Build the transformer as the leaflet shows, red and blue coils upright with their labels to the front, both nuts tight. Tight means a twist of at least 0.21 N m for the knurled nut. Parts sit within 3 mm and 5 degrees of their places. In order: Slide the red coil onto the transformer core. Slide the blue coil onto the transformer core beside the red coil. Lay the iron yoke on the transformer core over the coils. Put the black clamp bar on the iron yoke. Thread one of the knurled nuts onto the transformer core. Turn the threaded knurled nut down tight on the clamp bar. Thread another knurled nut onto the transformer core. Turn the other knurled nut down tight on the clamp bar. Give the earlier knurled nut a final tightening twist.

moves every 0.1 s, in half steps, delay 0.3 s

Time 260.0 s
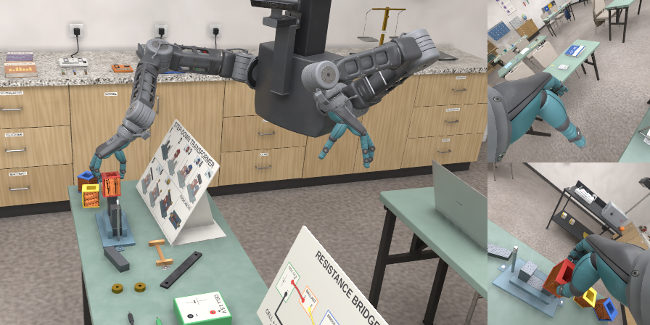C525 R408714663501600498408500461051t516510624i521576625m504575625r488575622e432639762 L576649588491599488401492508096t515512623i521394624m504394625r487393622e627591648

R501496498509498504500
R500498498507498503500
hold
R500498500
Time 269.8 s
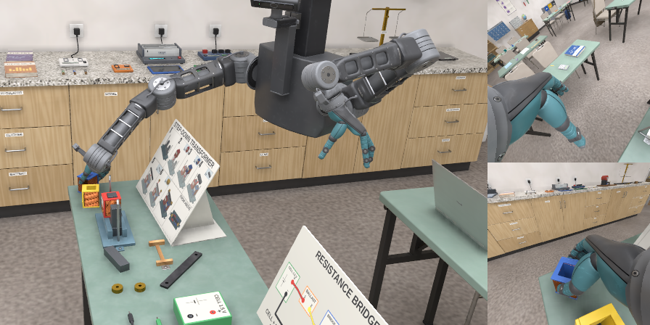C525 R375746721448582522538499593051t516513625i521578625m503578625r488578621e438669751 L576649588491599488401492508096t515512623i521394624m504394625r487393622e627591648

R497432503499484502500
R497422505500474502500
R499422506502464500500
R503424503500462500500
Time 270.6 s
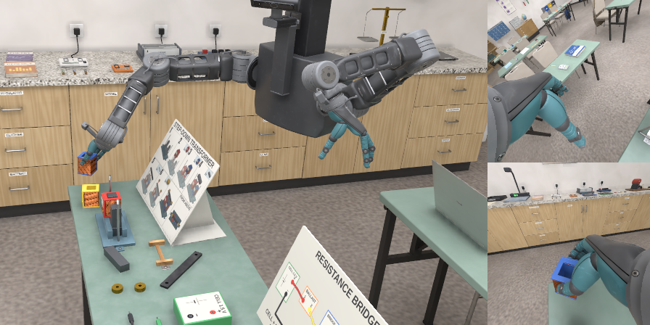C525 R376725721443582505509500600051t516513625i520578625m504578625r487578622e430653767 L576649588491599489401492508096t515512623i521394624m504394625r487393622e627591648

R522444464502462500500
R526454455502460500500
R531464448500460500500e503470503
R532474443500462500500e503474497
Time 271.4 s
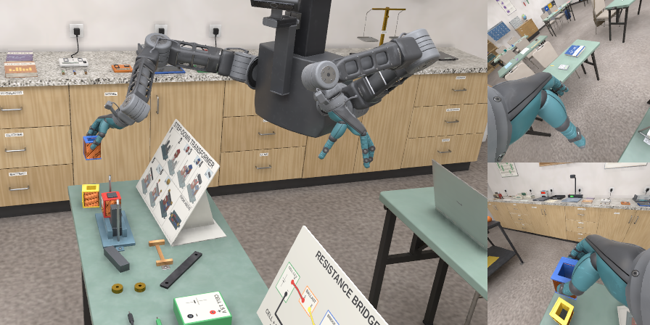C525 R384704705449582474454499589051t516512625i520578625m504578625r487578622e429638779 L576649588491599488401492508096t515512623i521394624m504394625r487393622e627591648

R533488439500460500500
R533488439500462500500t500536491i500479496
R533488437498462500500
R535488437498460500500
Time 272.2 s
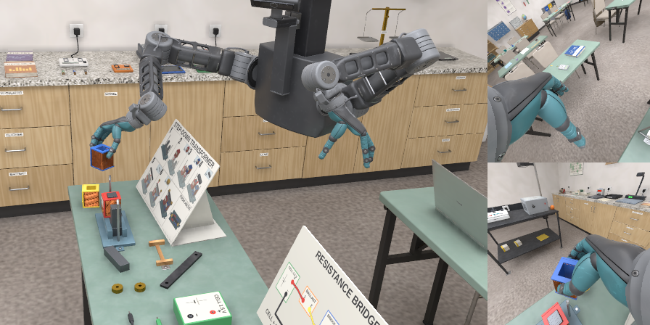C525 R399700677471582451413499550051t515512625i521578625m504578625r487578622e430635775 L576649588491599488401492508096t515512623i521394624m504394625r487393622e627591648

R533490437500460500500e504494483
R533494437500462498500e505494478
R533502437500462498500e505500476
R533510437500460500500e504508474
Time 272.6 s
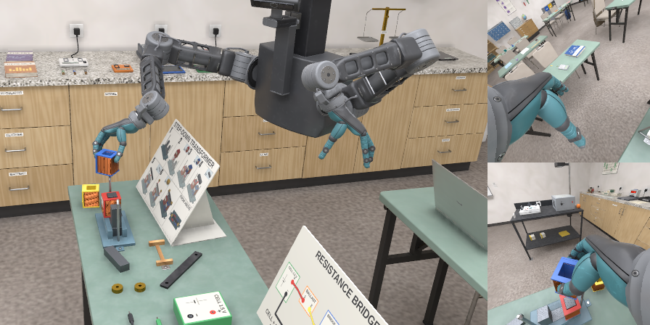C525 R406697664486582445403499523051t515512625i521578625m504578625r487578622e430634772 L576649588491599488401492508096t515512623i521394624m504394625r487393622e627591648

R527526447500460500500e502516481
R516544461498462500500e499522488
R507556478498464500500
R500556492500468500500
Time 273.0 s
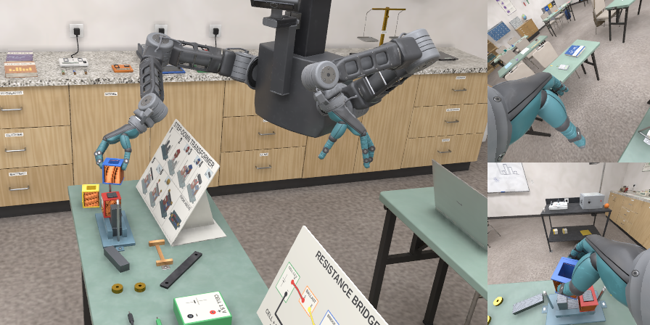C525 R414699650502582443400499495051t515512625i521578625m504578625r487578622e431634767 L576650588491599488401492508096t515512623i521394624m504394625r487393622e627591648

R496550499500474500500
R494540501500480500500
R496526501500488500500
hold
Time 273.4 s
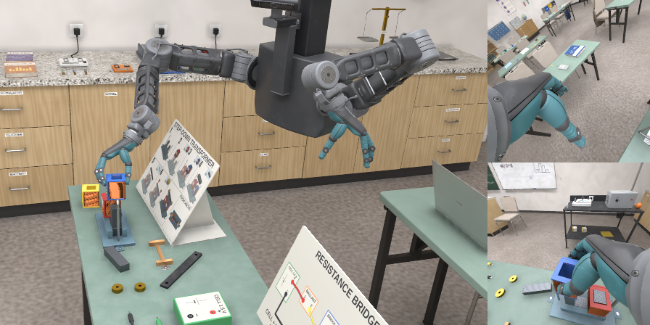C525 R416710646516582446405499470051t515512625i521578625m504578625r487578622e431639765 L576649588491599488401492508096t515512623i521394624m504394625r487393622e627591648

hold
hold
R496506499500498500500
R495516497
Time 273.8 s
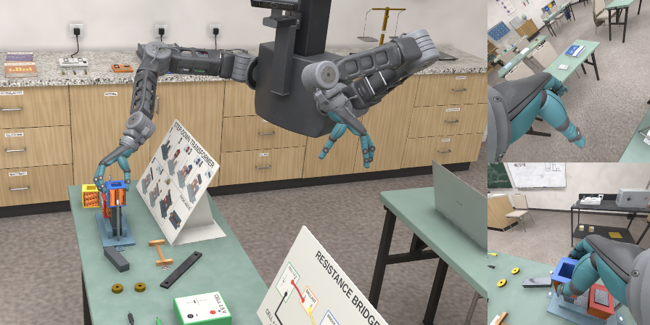C525 R416715646520582447407499463051t515512625i521578625m504578625r487578622e430642766 L576649588491599488401492508096t515512623i521394624m504394625r487393622e627591648

R498518499502498500500
R500514500
R498518500
R498524500
R500532500
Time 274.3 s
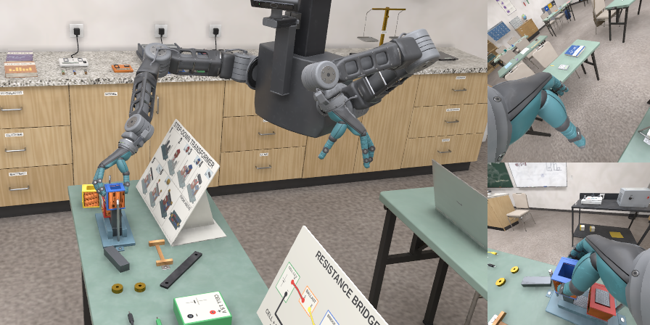C525 R415717646521582447408499462051t515512625i521578625m504578625r487578622e431644765 L576650588491599488401492508096t515512623i521394624m504394625r487393622e627591648

R500540500
R500546500
R500544500
R500538500
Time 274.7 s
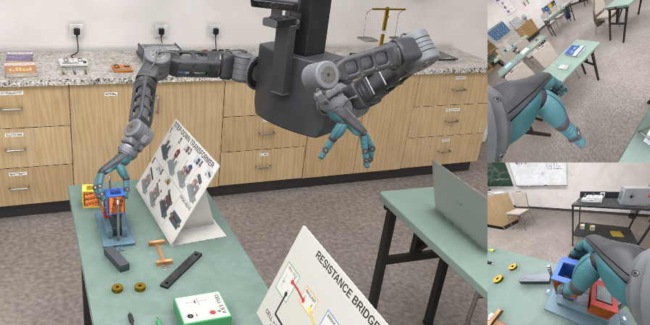C525 R415723646521583448408500462051t515512625i521578625m504578625r487578622e431647764 L576650588491599488401492508096t515512623i521394624m504394625r487393622e627591648

R498530500
R500520500
R500512500
hold
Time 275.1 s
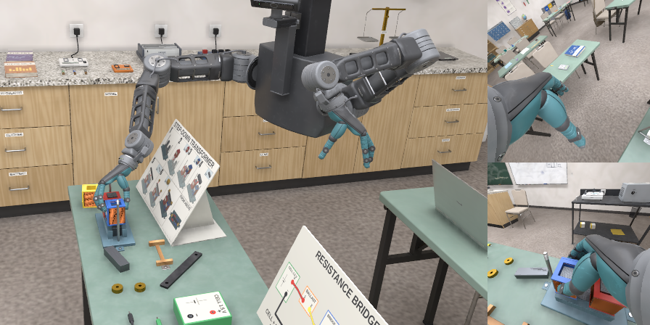C525 R415732646521583448408500462051t515512625i521578625m504578625r487578622e431653762 L576650588491599488401492508096t515512623i521394624m504394625r487393622e627591648

hold
hold
R498500500t500519498i500489499m500494499r501497500
Rt499500500i500499500m500499500r500499500
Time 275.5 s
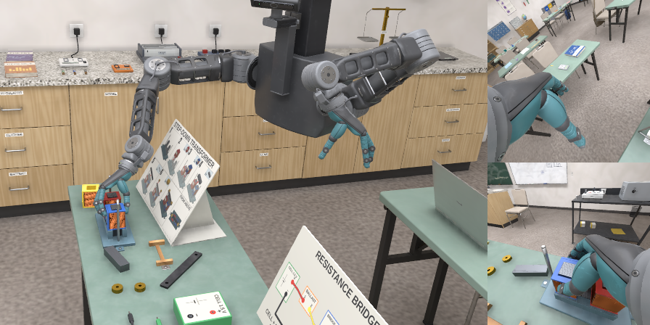C525 R415735646521583448408500462051t515512625i521578625m504578625r487578622e431655762 L576649588491599488401492508096t515512623i521394624m504394625r487393622e627591648

Rt500498500i500502500m500502500r500502500
Rt500497500i500504500m500505500r500505500
Rt500492499i500511500m500511500r500509500
Rt500492499m500509500r500509500
Rt500496500i500505500m500505500
Rt500501500
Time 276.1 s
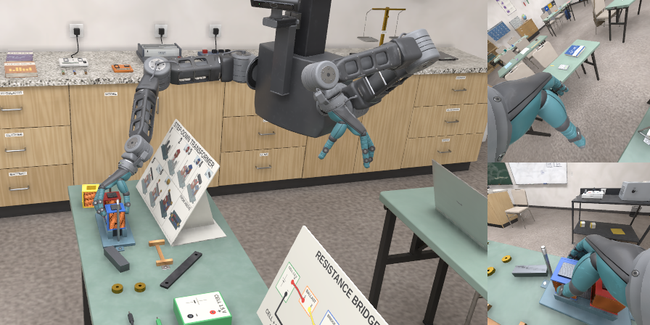C525 R415735646521583448408500462056t515509625i521580626m504580625r487580622e431655762 L576649588491599488401492508096t515512623i521394624m504394625r487393622e627591648

hold
hold
hold
R500472500e498476500
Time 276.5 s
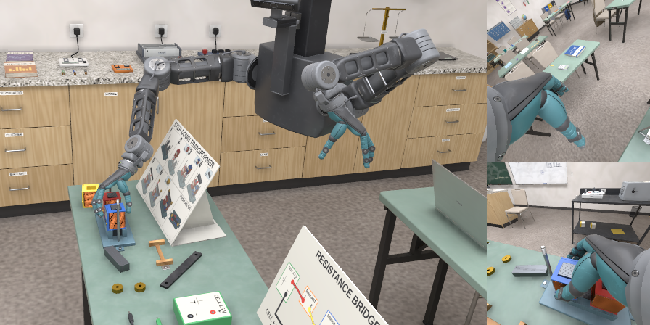C525 R415735646521583448408500462069t515505624i521589626m504589625r487589622e431655762 L576650588491599488401492508096t515512623i521394624m504394625r487393622e627591648

R500440500e494454510
R499412504497494503500r501500500e493444524 Le500500500
R497410515495486503500
R495416540493480504500
R493428565491480504500
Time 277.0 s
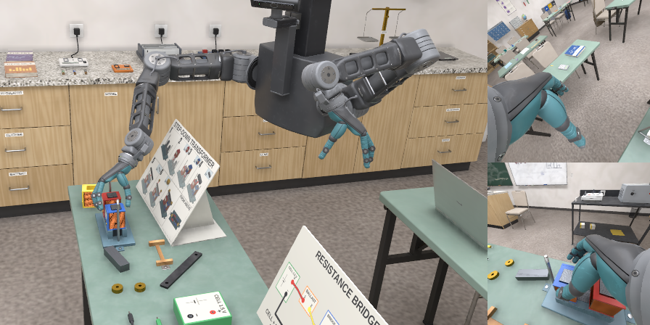C525 R415727646521582447408499462069t515505624i521588626m504589625r487589622e431651763 L576650588491599488401492508096t515512623i521394624m504394625r487393622e627591648

R492436580491478504500
R491444584491478504500e499478609
R491446586490478502500e505488610
R491450586490478502500e511490602
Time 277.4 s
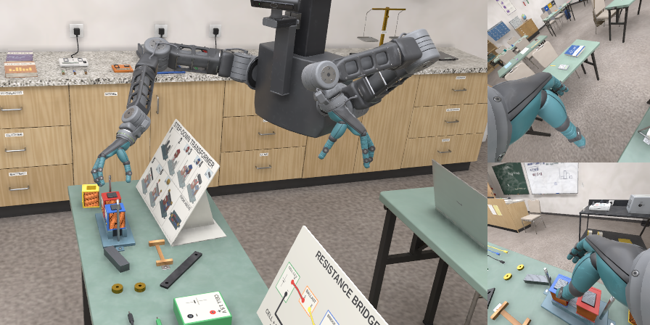C525 R414710656525580446414493450069t515505624i521588626m504589625r488589622e429641776 L576649588491599488401492508096t515512623i521394624m504394625r487393622e627591648

R493458569492482502500e514486579
R494468553494486501500e514490558
R497474542494488499500e513494546
R497476542494488499500e514510550
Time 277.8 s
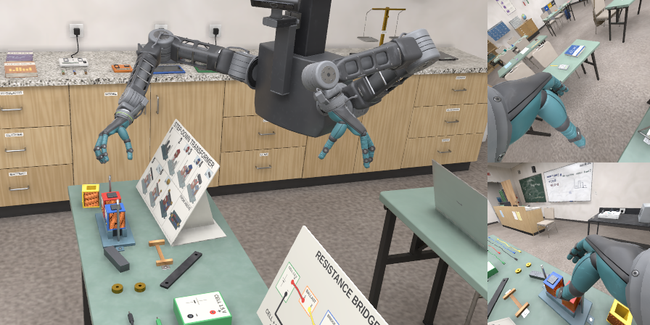C525 R413699674531577444422487438069t515505624i521588626m504589625r488589622e430638799 L576650588491599489401492508096t515512623i521394624m504394625r487393622e627591648

R498476544494488501500e512532551
R498474544496488501500
R496474544496488501500
R495474542494488501500
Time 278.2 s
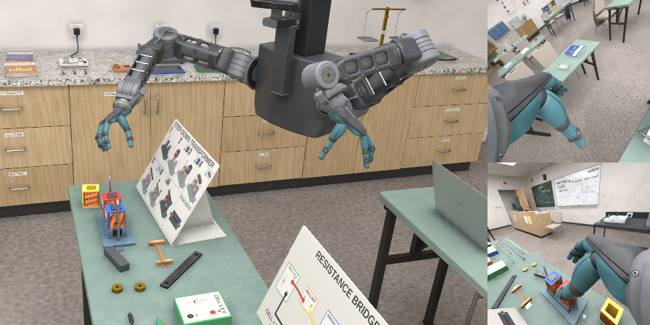C525 R412693683535575443428483433069t515505624i521588626m504589625r488589622e433637810 L576650588491599488401492508096t515512623i521394624m504394625r487393622e627591648

R496478538494488501500
R497482531496490499500
R498486525496494499500
R499488521496494499500e508516519
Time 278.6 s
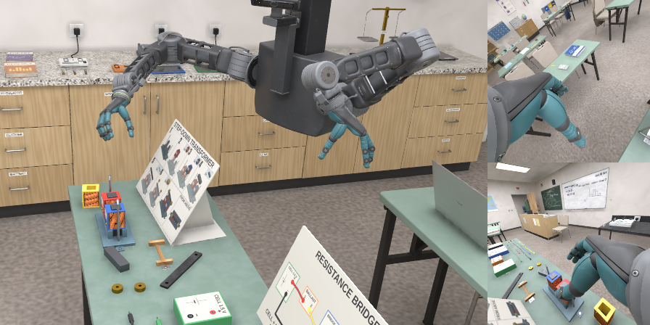C525 R411687692539573444433480428069t515505624i521588626m504589625r488589622e436643820 L576650588491599489401492508096t515512623i521394624m504394625r487393622e627590648

R500490518498494500500e508526517 Le499504502
R499492515498496500500e507530513 Le500502502
R499494513e507526511 Le498498500
R498494511500498500500e506524507 Le498500499
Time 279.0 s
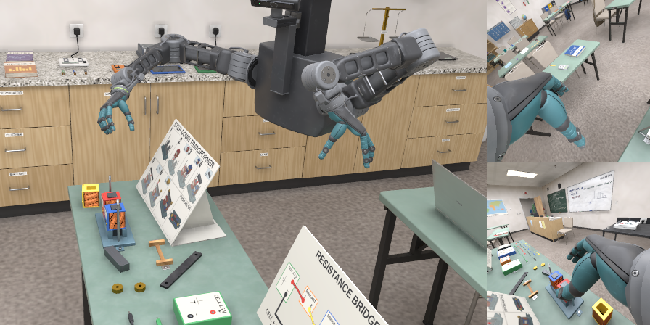C525 R411685697542571444437478426069t515505624i521588626m504589625r488589622e439646825 L576650588491599488401492508096t515512623i521394624m504394625r487393622e627591648

R498494509498496500500e505526505 Le500500500
R498494509e505526505
R501496506498496500500e504528501
R506496501498494500500e503542495
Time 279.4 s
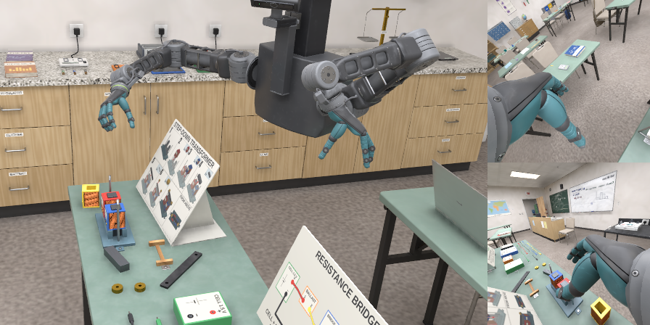C525 R411683700542571444438477424069t515505624i521588626m504589625r488589622e440652828 L576649588491599488401492507096t515512623i521394624m504394625r487393622e627591648

R503502503e508554498
R495506513e515566503
R492508518498498499500e516572498
R494508518496496499500e519576492
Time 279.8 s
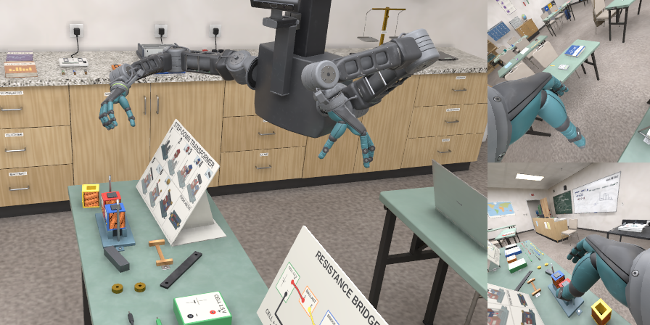C525 R411682701544571445441476423069t515505624i521588626m504589625r488589622e441658828 L576649588491599488401492508096t515512623i521394624m504394625r487393622e627591648

R497506513496494501500e520586479
R497508515e525588474
R496506511e518560481
hold
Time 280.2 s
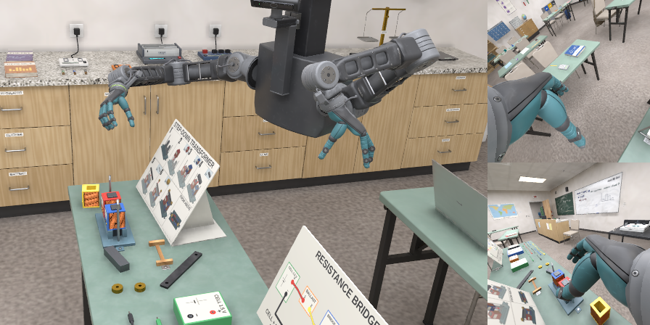C525 R410684704546569444443475422069t515505624i521588626m504589625r488589622e444673827 L576649588491599488401492508096t515512623i521394624m504394625r487393622e627591648

hold
hold
L500498500
R500490500e500490500 L500490500e502490500
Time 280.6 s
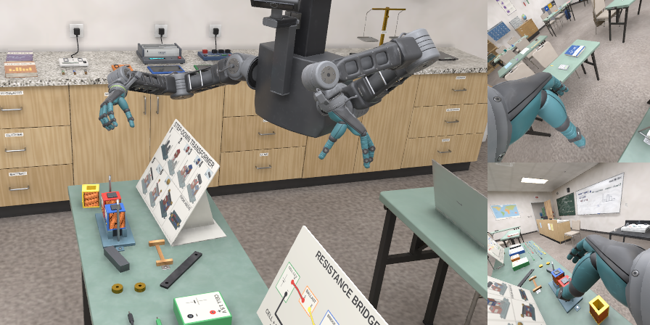C525 R410685706546569445444475421069t515505624i521588626m504589625r488589622e448685824 L576650588491599488401492508096t515512623i521394624m504394625r487393622e627591648

R500474500e500474500 L500474500e502474500
R500458500e500460500 L500458500e500460500
R500452500e500456500 L500452500e500456500
R500454500e500456500 L500454500e500456500
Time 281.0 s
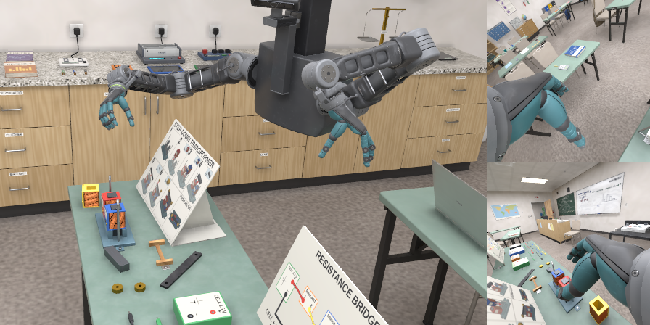C525 R410683706546569445444475421069t515505624i521588626m504589625r488589622e448684824 L576648588491599488401492508096t515512623i521394624m504394625r487393622e627590648

R500464500e502460501 L500466500e500460498
R500482500e502476501 L500482500e500476498
Re500494500
hold
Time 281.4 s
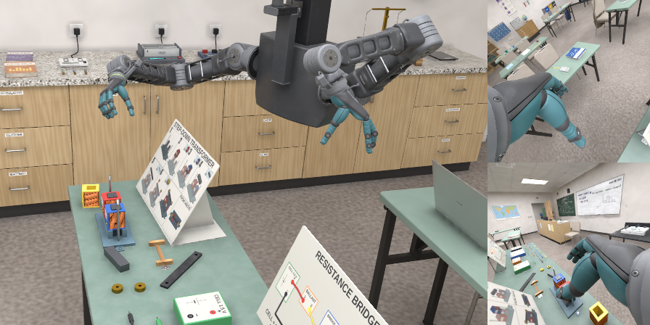C525 R410674706546569445444475421069t515505624i521588626m504589625r488589622e448675824 L576638588491599488401492508096t515512623i521394624m504394625r487393622e627582648

hold
hold
hold
B501501491
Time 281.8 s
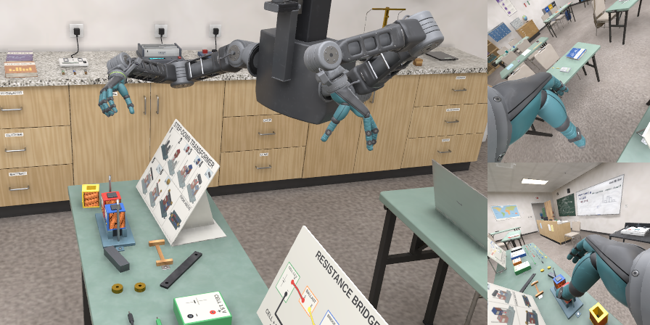C525 R410673706546569445444475421069t515505624i521588626m504589625r488589622e448673824 L576637588491599488401492508096t515512623i521394624m504394625r487393622e627579648

B503505475
B504510457
B505513447
B505513447
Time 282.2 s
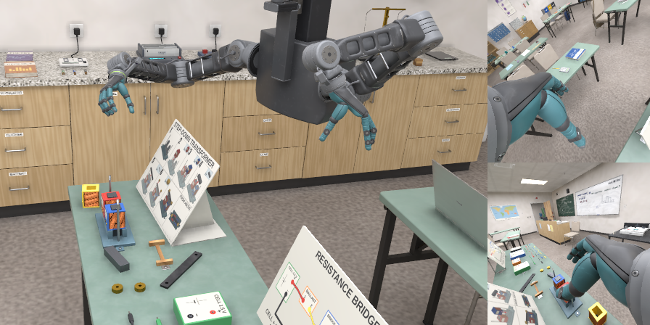C525 R409673708545569444443475422069t515505624i521588626m504589625r488589622e448673824 L573637587491599489401492509096t515512623i521394624m504394625r487393622e626579647

B504510458
B502505477
B501503487
B501505479
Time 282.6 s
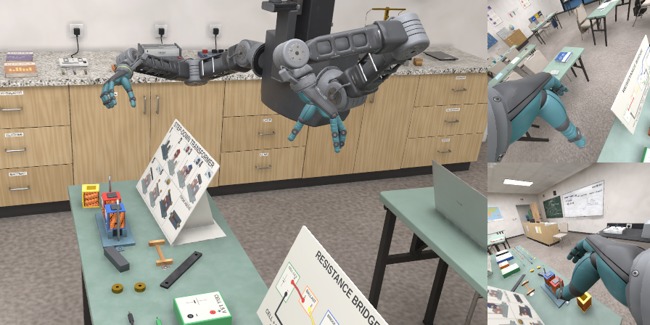C525 R407672725537569438432475431069t515505624i521588626m504589625r488589622e462673834 L552637582489599490403492523096t515512623i521394624m504394625r487393622e614579635

B502510461
B503513448
B503514447
B502512456
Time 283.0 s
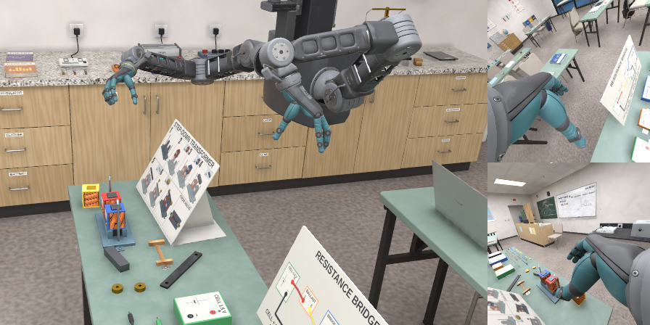C525 R407672733533569436428475436069t515505624i521588626m504589625r488589622e469673839 L542637581489599491405492530096t515512623i521394624m504394625r487393622e607579629

B501507473
B500503486
B500504481
B501509464
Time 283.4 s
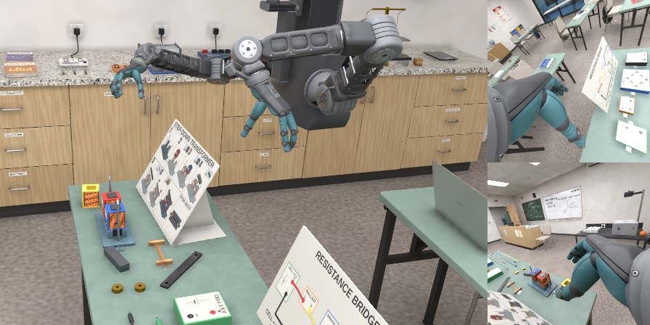C525 R409673750523569432419475447069t515505624i521588626m504589625r488589622e485673846 L522637580488599492410492542096t515512623i521394624m504394625r487393622e593579619

B501513449
B500514446
B499512453
B499508469
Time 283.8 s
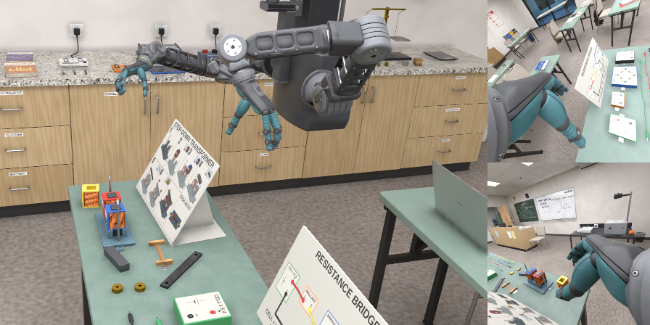C525 R412672760518569430415475453069t515505624i521588626m504589625r488589622e494673849 L511637581487599493413492549096t515512623i521394624m504394625r487393622e585579615

hold
hold
hold
hold
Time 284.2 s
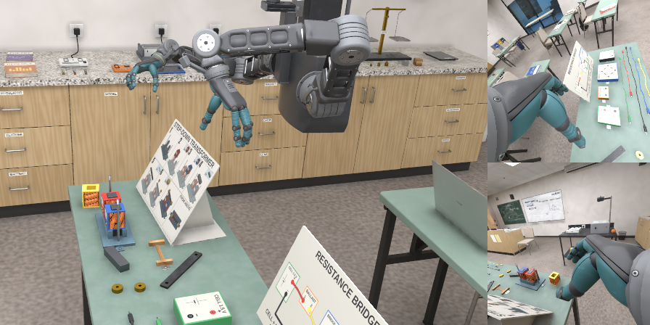C525 R418673773510569429410475463069t515505624i521588626m504589625r488589622e512673853 L495637585487599495420492559096t515512623i521394624m504394625r487393622e571579609

hold
hold
hold
Li501500500r500505501
Lm501500500r500528499
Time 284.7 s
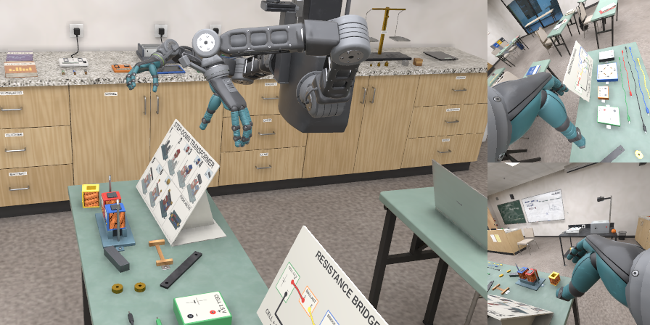C525 R417673773510569429411475463069t515505624i521588626m504589625r488589622e512673853 L496637585486599495420492559096t515512623i521394624m504394625r487393622e571579609

Li502500500m502500500r501560478
Lr502559452
Lr504535447
Lr502508469
Lr500501491
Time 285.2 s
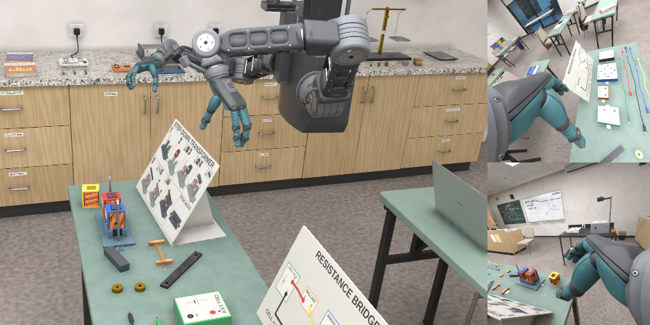C525 R418672773510569429411475463069t515505624i521588626m504589625r488589622e512673853 L496637585486599495420492559096t515512623i522394624m505394625r486425619e571579609

Lr500500496
hold
L500504500503498503500
L498510500507492511500e509504496
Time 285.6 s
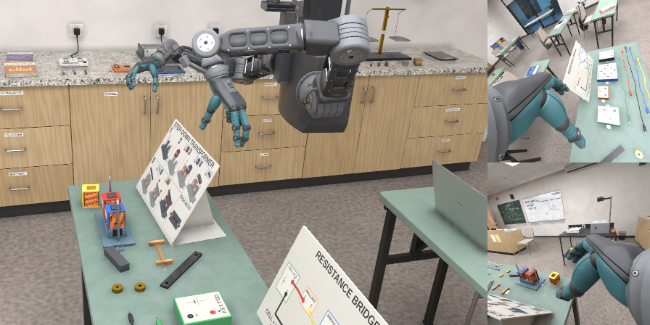C525 R418672773510569429411475463069t515505624i521588626m504589625r488589622e512673853 L496637585486599495420492559096t515512623i523394624m506394625r490460570e571579609

L496518501510486518500e517506494
L495526503515480527500e524512490
L490532509522472534500e534518486
L484534512528464541500e537522483
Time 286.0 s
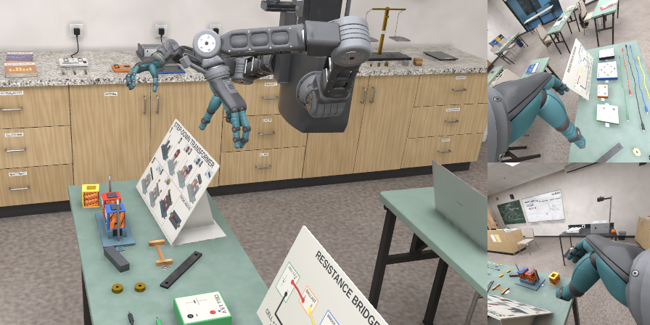C525 R418672773510569429411475463069t515505624i521588626m504589625r488589622e512673853 L495638585483599497419488557096t515512623i523394624m506394625r490460566e572579608

L477536516536454547500e543528480
L470534521543446552500e548536479
L463528525551438552500e548542477
L455518527559430550500e547550475
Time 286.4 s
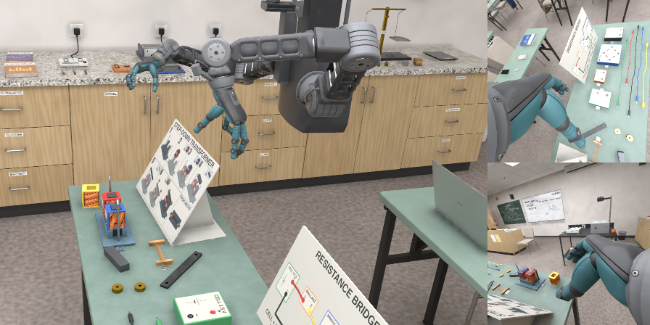C525 R418672773510569429411475463069t515505624i521588626m504589625r488589622e512673853 L492644587460592506415461537096t515512623i523394624m506394625r490460566e578583605

L449510526569422548500e546556475
L442500526578416545500e541562474
L439490522589414539500
L440484516598416533500
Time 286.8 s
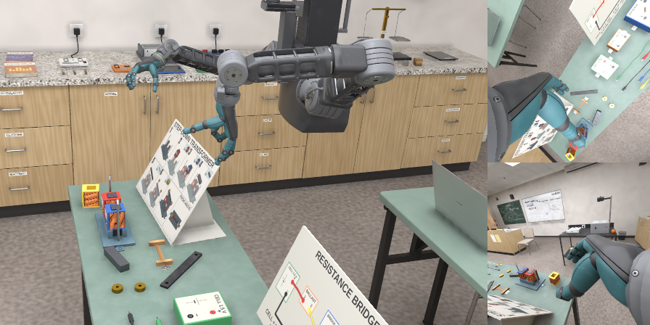C525 R418672773510569429411475463069t515505624i521588626m504589625r488589622e512673853 L483649592427567509432429481096t515512623i523394624m506394625r490460566e588591600

L440484508606418525500e521572475
L443484503611422517500e513576475
L445490501615426510500e505574476
L448496498616434504500e495570479
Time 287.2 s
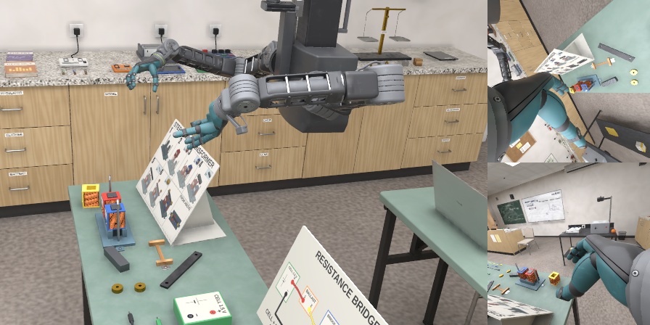C525 R418672773510569429411475463069t515505624i521588626m504589625r488589622e512673853 L470647596410544491485453413096t515512623i523394624m506394625r490460566e595604595

L452506497615440498500e492564481
L457516500610448495500e484558483
L460524505604454490500e476552485
L463532511596460488500
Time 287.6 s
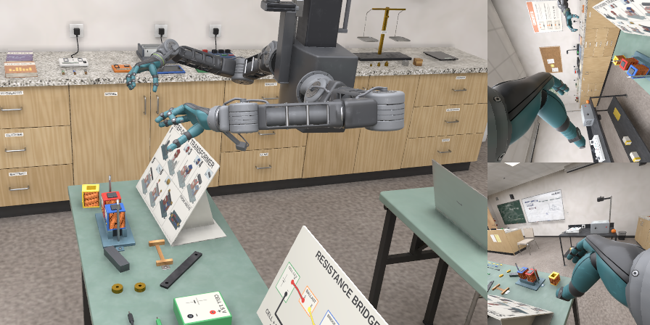C525 R418672773510569429411475463069t515505624i521588626m504589625r488589622e512673853 L459645596416550481538531413096t515512623i523394624m506394625r490460566e596618590

L466534514585464486500
L473534517574470485500
L477532518562476486500
L483528516550480486500
